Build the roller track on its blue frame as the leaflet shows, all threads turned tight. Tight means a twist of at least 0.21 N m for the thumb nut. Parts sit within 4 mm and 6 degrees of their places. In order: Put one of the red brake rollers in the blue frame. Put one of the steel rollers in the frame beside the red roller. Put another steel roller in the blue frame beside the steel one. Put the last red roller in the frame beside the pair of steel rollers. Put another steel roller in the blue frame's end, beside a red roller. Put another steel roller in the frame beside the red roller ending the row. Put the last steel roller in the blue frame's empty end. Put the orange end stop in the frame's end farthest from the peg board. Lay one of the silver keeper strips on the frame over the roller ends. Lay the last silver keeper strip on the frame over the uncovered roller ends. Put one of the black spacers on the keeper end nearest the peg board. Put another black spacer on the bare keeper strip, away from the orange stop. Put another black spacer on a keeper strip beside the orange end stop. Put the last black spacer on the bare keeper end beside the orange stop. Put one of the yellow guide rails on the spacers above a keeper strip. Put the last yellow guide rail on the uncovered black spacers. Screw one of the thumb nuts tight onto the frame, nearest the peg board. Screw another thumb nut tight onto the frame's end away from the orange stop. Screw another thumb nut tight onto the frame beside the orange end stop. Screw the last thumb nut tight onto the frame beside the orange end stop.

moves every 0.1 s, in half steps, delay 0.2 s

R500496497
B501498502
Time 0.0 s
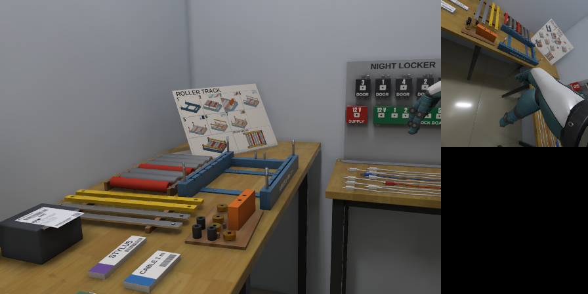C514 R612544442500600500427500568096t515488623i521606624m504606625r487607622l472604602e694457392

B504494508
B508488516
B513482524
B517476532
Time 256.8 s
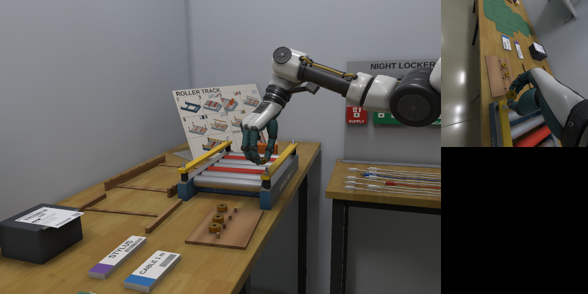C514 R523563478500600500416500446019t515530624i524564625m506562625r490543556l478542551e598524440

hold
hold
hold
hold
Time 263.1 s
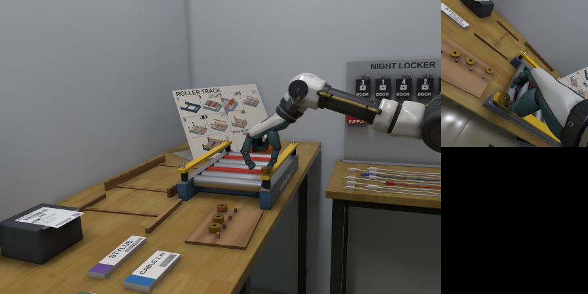C514 R523570485497600502404497529034t511523624i524573625m506573625r490540566l479539559e610537431

R455496478498480501500t507501501
R453498500498480501500t508508500
R464496523500480500500t504514500
R481496537501478502500t498517499
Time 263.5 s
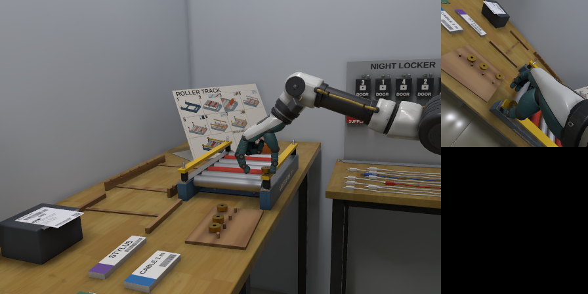C514 R518570480497600501401497516049t517508625i524573625m506573625r490540566l479539559e606537430

R508496540501478502500t494514499
R529498531500478500500t490507499
R542498506500478500500t492501499
R541494481500478500500t494497500
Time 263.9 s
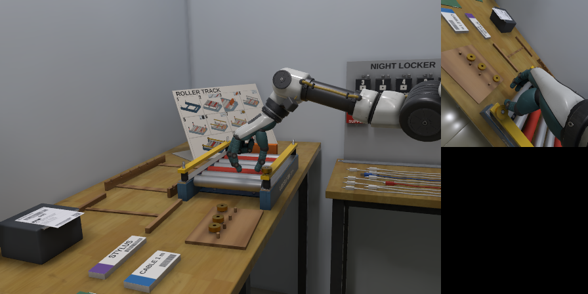C514 R516571486497600500400497499028t519529624i524573625m506573625r490540566l479539559e601530435

R529494460501478502500t498494500
R510496450500478500500t502492501
R486498449499478498500t506494501
R466498460499480498500t509499501
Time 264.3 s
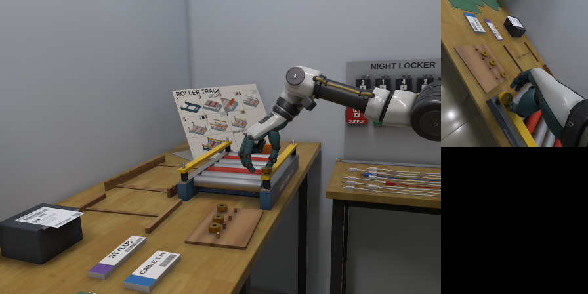C514 R522570483496600501401496485034t508523623i524573625m506573625r490540566l479539559e607532437

R455498481498480501500t509506501
R456498503498478501500t506514500
R467496526500478500500t499517499
R485496539501478502500t496516499
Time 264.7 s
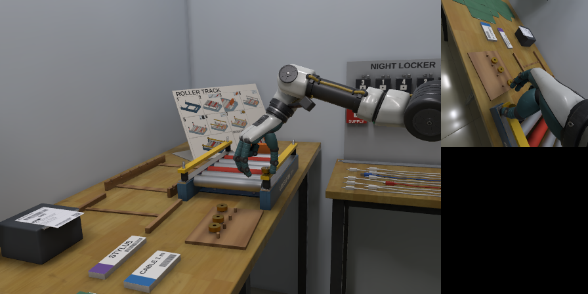C514 R518571477497600499404497471049t523509625i524573625m506573625r490540566l479539559e602531435

R512496539501478502500t490510499
R536498527500478500500t491502500
R548496501500478500500t491498500
R551496483500480500500t493493501
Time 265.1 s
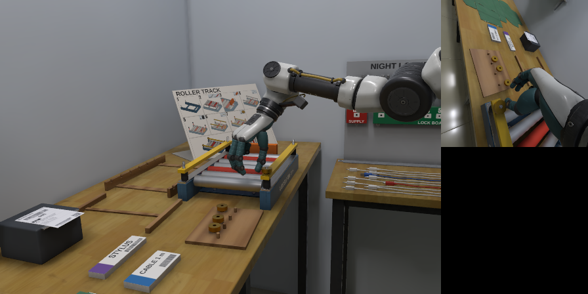C514 R516571483497600498410497456027t520531623i524573625m506573625r490540566l479539559e592522438

R544494484t497492501
R530494493498496501500t502492501
R513494500t504495501
R503496500t504497501
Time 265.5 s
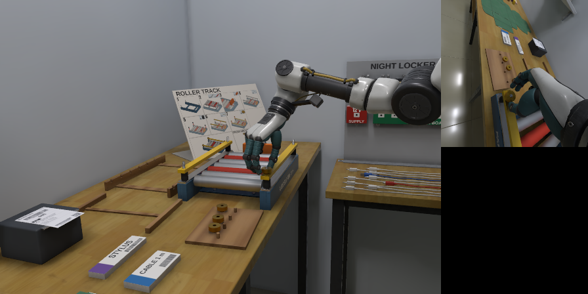C514 R525570482497600498415497447033t510525624i524573625m506573625r490540566l479539559e599524441

hold
Rt502500500
R502496496
R494496481
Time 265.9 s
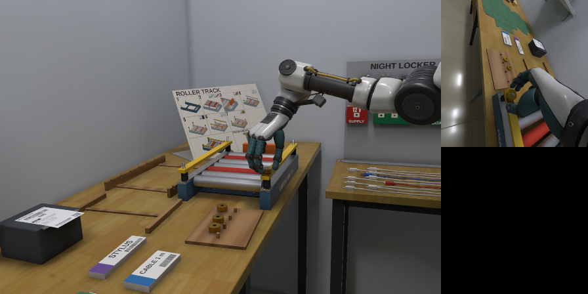C514 R526570482497600498415496447037t514521625i524573625m506573625r490540566l479539559e601524442

R481498459502500499500
R469498451
R461498460
R456498482t500509499
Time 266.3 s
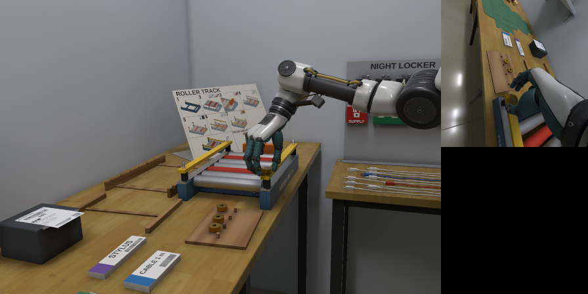C514 R523570478497600498415497447042t514516625i524573625m506573625r490540566l479539559e601526440

R453498506t497513499
R465496530t492512499
R486496546t490506499
R515498540t495500500
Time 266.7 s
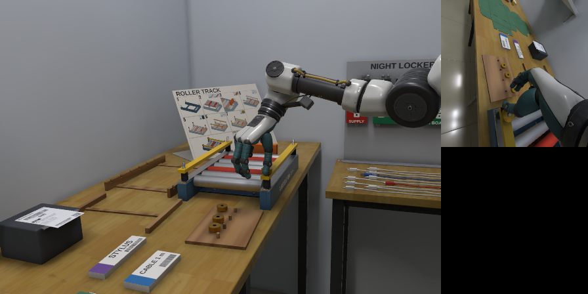C514 R515570475497600498415497447034t521523624i524573625m506573625r490540566l479539559e593524436

R535494526t500497500
R545494501t501496501
R543494479
R525498461
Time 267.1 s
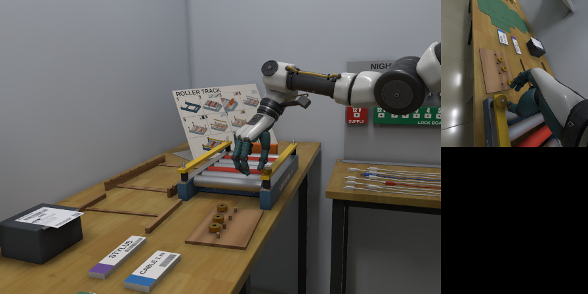C514 R518571483497600498415497447034t514524624i524573625m506573625r490540566l479539559e590518440

R505498451t504499500
R480498454t506503500
R460498466
R453496490t503512499
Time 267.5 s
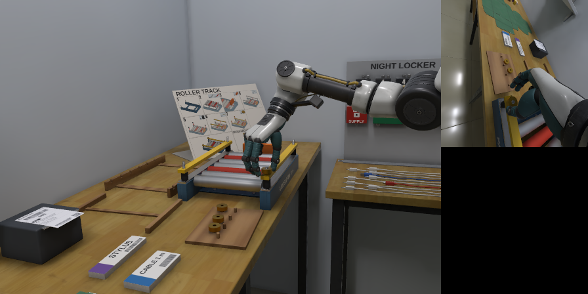C514 R522571476498600499415497447046t514512625i524573625m506573625r490540566l479539559e600527438

R455496518t498515498
R473494539
R498496547t491504499
R524496535t495498500
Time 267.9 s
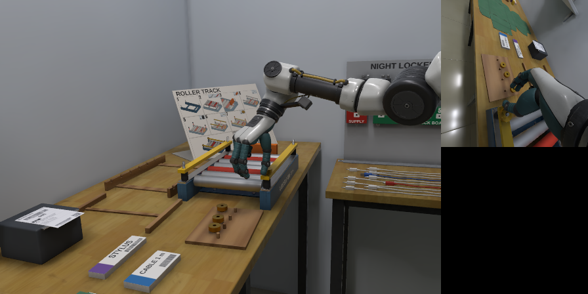C514 R515571477497600498415497447033t522525624i524573625m506573625r490540566l479539559e592523437

R541494515t497496501
R545494488t499496501
R537496466t500497501
R517496455t503498501
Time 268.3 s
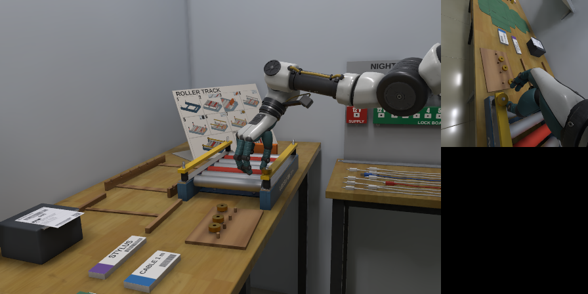C514 R520571483497600498415497447034t514524624i524573625m506573625r490540566l479539559e592519440

R491498450
R469498461t506504500
R453498479t504509499
R451496507t500512499
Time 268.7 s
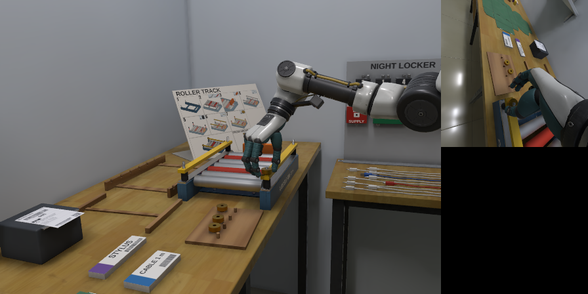C514 R522571475498600499415497447045t517512625i524573625m506573625r490540566l479539559e599527437

R459494529t495513498
R484494543t490511499
R512498545t490503499
R533498527t496498500
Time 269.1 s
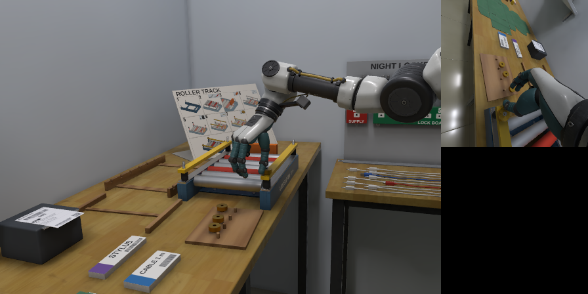C514 R515570478497600498415497447032t520526624i524573625m506573625r490540566l479539559e591522437

R544494502t498495501
R540494476t500495501
R528494458t501496501
R504496449t505498500
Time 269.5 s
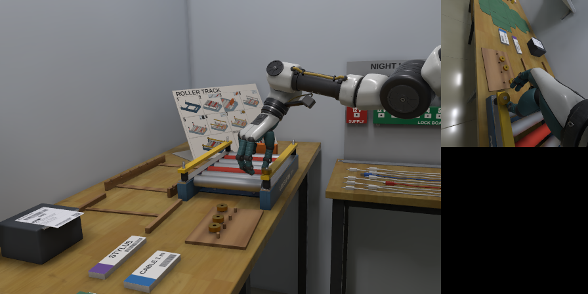C514 R522571482497600499415497447035t511522624i524573625m506573625r490540566l479539559e596523440

R481498453t506502500
R460496471t505506500
R449496493t503512499
R456494519t498513499
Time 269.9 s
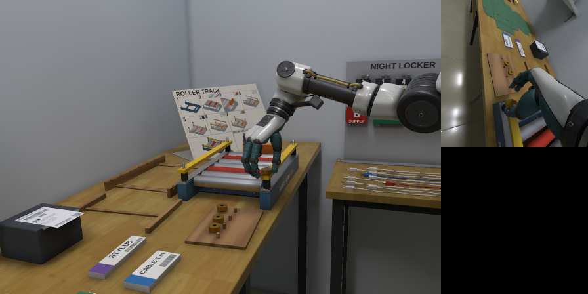C514 R522571475498600499415497447047t516511625i524573625m506573625r490540566l479539559e600527438

R467494536t494518499
R487494543t487520499
R508494543t478521499
R523494530t471520498
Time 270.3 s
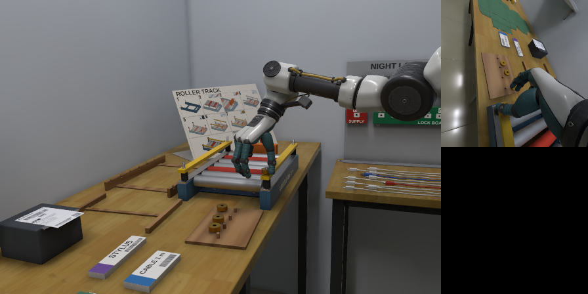C514 R517571478499600497415497448046t539512623i524573625m506573625r490540566l479539559e591521438

R532494513t468515498
R531492505t466508498
R526492512503498503500t469502499
R516490518t472495499
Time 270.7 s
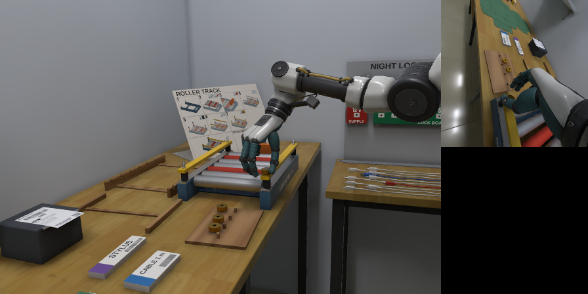C514 R523571480498600497415497447024t531533621i524573625m506573625r490540566l479539559e596522440

Rt473490500
Rt476491499
Rt499492502
Rt512493503
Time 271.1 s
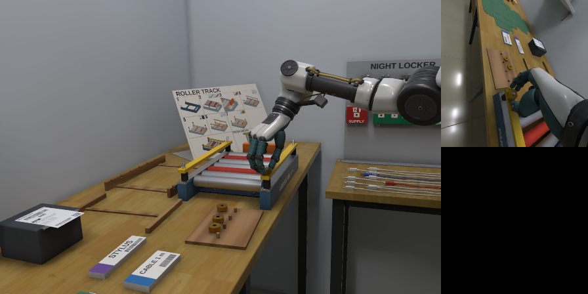C514 R526571483496600498415496447028t502530621i524573625m506573625r490540566l479539559e602524442

R500494494t515495503
hold
R503492497
R502484499
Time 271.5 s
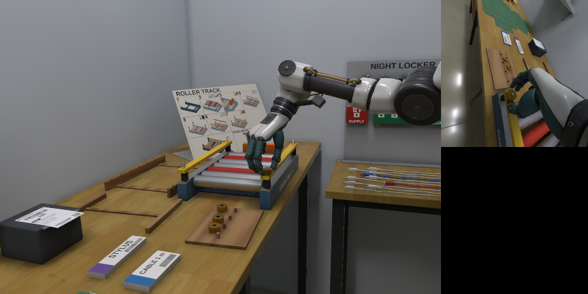C514 R526571482497600498415496447036t513521624i524573625m506573625r490540566l479539559e601524442

R502480499
R500478497
R502484496
hold
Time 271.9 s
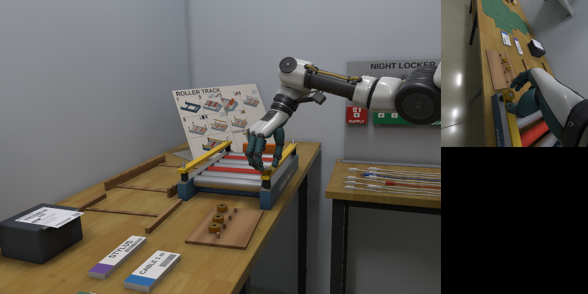C514 R526568483497600498415496447037t514521624i524573625m506573625r490540566l479539559e601524442

R503494497
hold
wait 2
R500504497
R500512497
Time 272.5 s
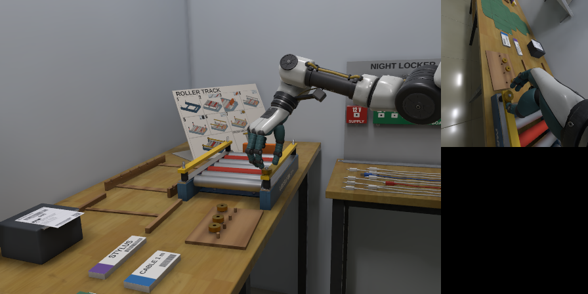C514 R526567482497600498415496447037t514521624i524573625m506573625r490540566l479539559e602524442

R500516497
R502514496498500501500
hold
R502500496
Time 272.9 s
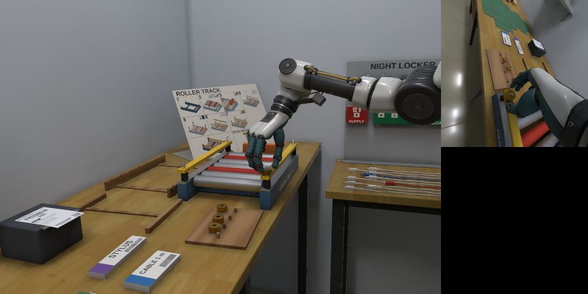C514 R526570483497600498415496447037t514521624i524573625m506573625r490540566l479539559e601524442

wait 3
Rt501506500i500494500m500495500
Rt501512500i500488500m500489500
Rt500512500i500488500m500489500
Rt500503499i499499499m500500499
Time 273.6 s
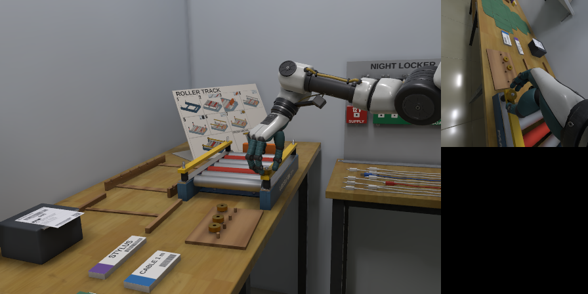C514 R526571482496600497415495447031t515524624i524569625m506570625r490540566l479539559e601524442

Rt501513495i498495497m500497497r500500498l500500499
Rt503526489i497488495m499490495r500500497l500500497
R502496499500506500500t504533485i498483494m499485494r500500497
R502494499502536499500t505530487i498482494r500500497l501501497
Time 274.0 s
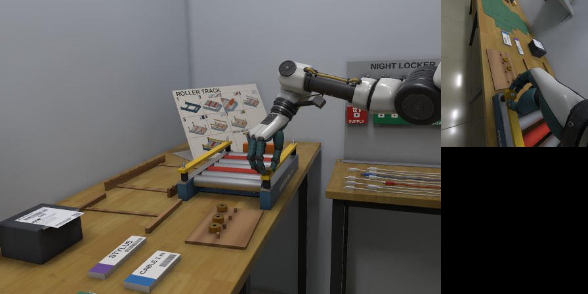C514 R526571482496600497415495447021t515529624i524566625m506566624r490540565l479539559e601524442

R502494496502568499500t505531486i497480493m500485493r500500497
R503494495501588502500m500485494l501501498
R503494495501592502500t505532486r500500497l500500498
R500494494501592502500l500500498
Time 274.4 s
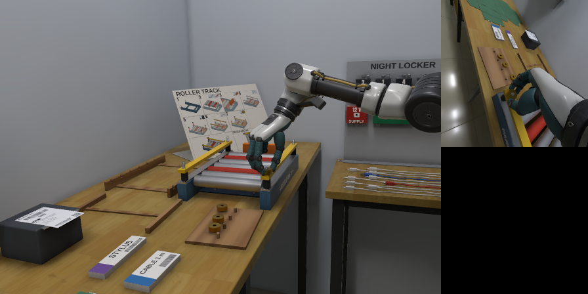C514 R526571482496600499403496475018t514532623i524565625m506564624r490540561l479540555e612532438

R500496494500590500500
R500496494500590500500t507532485m499484493r500501498l500501498
R500496494500592500500
R499494496500592500500
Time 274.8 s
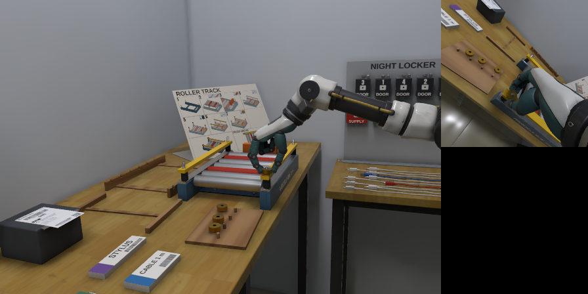C514 R526571482496600501407496538018t512532623i523565625m507564624r490540559l479541553e614541427

R500494497500592500500t511532485r500501499
R500496497502594499500
R502494496502588499500t515533485i497484494m498482492r500501499
R502494496502558499500
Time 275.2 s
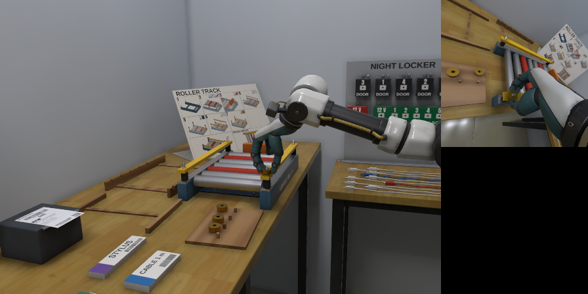C514 R525571481497600503448496585017t508532623i524563625m507565625r490541557l478541551e603544414

hold
Rt514532485m499479490r499502499
hold
hold
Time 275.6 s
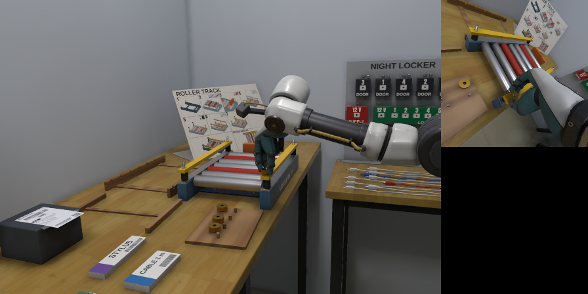C514 R525571481498600504479495598017t510533623i524562624m505567625r490542556l478541551e597543411

R506496500499530498500
R504496499499560498500
R504496499500576497500
R506494498502572499500t515532485i497484494m501481491
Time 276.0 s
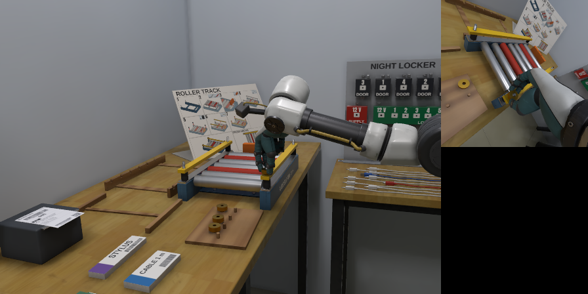C514 R525571481498600504484496599016t511533623i524562625m504566625r490543556l478541551e595542411

R507494499502548499500
hold
R509494498
hold
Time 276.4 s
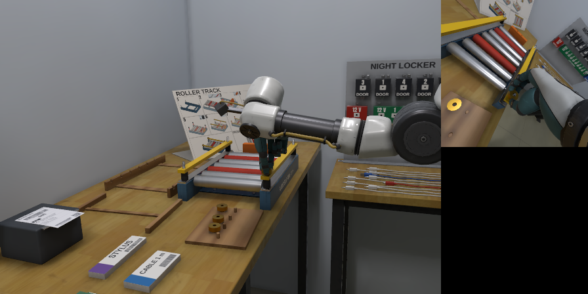C514 R524571481501600505528496596016t510533623i525561624m505566625r490543556l478541551e584536410

Rt517532485m499479490
Rt509517495i497493498m500489496
Rt499500500i500499500m501500500
Rt500498500i500502500m501502500
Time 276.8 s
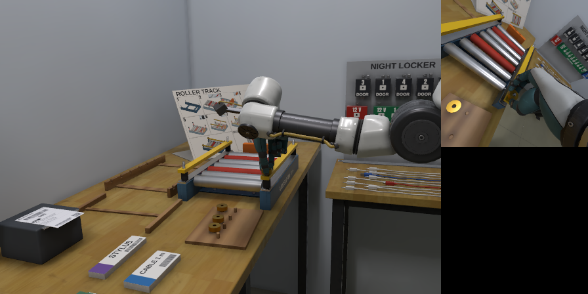C514 R524571481501600505529495595016t510533623i526561624m505566625r490543556l478541551e584536410

Rt501496500i500504500m500504500
Rt503490501i500509500m500507500r500499502l500499502
Rt504489501i499508500r501496503l500499504
Rt503493501i497507500m500501500r500499505l500499503
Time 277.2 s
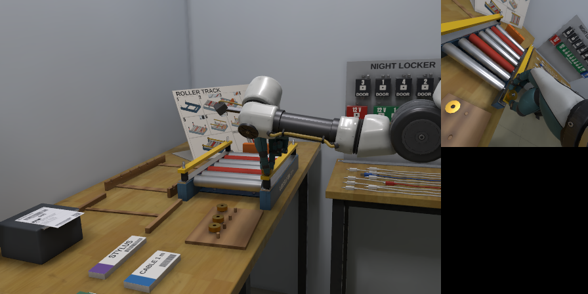C514 R525571481501600505531495595027t511528623i526567625m506572625r490543556l478541552e584535410

Rt502498500i498502500r500499503l501499505
R496488498t502500500r500501505
R492472499498496501500l501499504
R470468505498480501500r500501503l500500502
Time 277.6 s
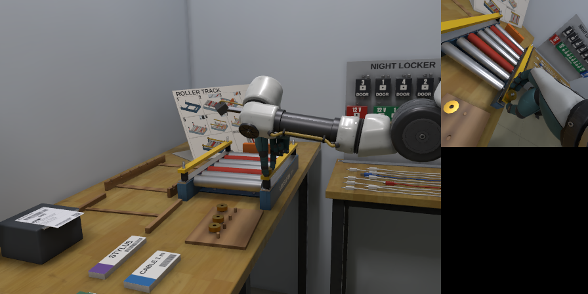C514 R525571481501600505531495595037t514521624i524573625m506573625r490541561l478540556e583535410

R435478513498458501500i499500500r500500502l500500501
R408490512499438498500
R402496505497426500500r500499501
R413496493497420500500r500499501
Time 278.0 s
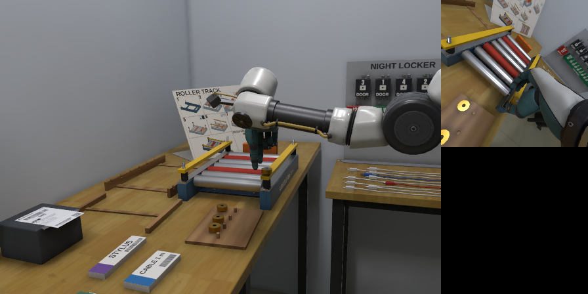C514 R516566483500600503512497599037t515521624i524572625m506573625r490541565l478539559e580532412

R431494480498418501500
R449500465498418501500
R470512452498420501500
R484530453498436501500
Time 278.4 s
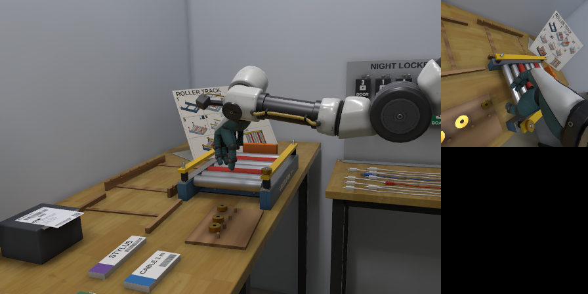C514 R498567480500600501452499587037t515521624i523573625m506573625r490540566l478539559e576528413

R494552468500464500500m501500500
R500564484500484500500
R502558493
R500534497
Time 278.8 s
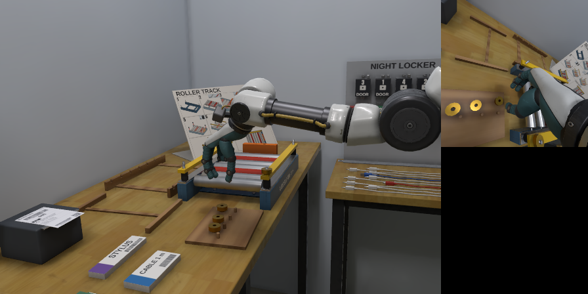C514 R496574474500600501428500569037t515521624i523573625m506573625r490540566l478539559e579531412

R500512497
hold
hold
hold
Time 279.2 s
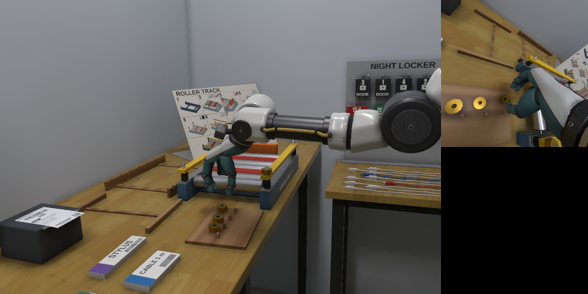C514 R496581474500600500427500568037t515521624i523573625m507573625r490540566l478539559e580532412

hold
R503508497
R506522498499500498500
R507538496
R506540498
R503534497
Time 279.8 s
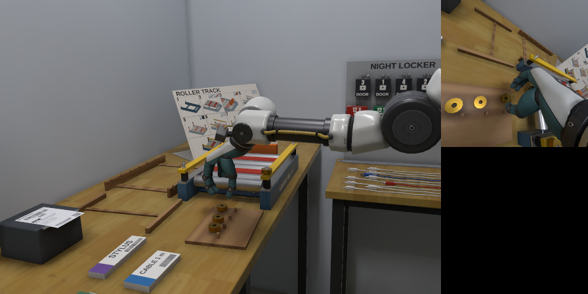C514 R496584474500600500427500568037t515521624i523573625m507573625r490540566l478539559e580532412

R502522496
hold
hold
R502496499
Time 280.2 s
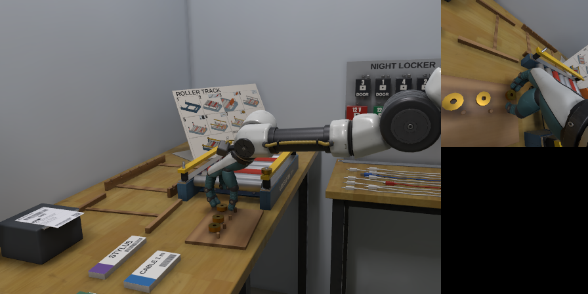C514 R496591474500600500427501568037t515521624i523573625m507573625r490540566l478539559e579531412

hold
hold
Rt500511500i500489500m500488500
hold
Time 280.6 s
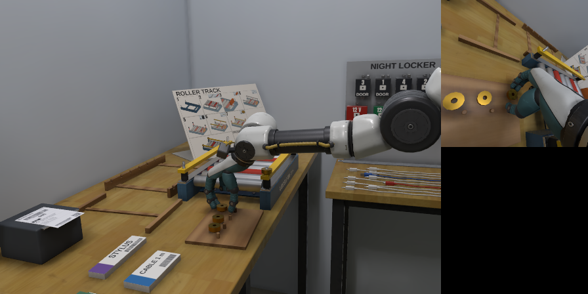C514 R497592474500600500427501568037t515521624i523573625m507573625r490540566l478539559e579531412

Rt500510500i500490500m500494500
Rt500499500i500500499m499499499
Rt501508498i499497499m499496498r500500499l501500499
Rt502516495i499493498m499492497r500500497l501500497
